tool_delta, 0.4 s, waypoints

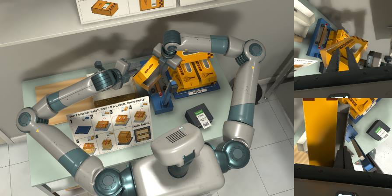R 114 1197 795, -7 99 7, 79 10 -61, 1. L -10 1136 775, 52 56 64, 33 -82 46, 22. Base. Camera 1578, 3 88 48, 100 -3 0

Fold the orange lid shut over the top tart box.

R532509510500501510499 L529477441503496501499 B500500500
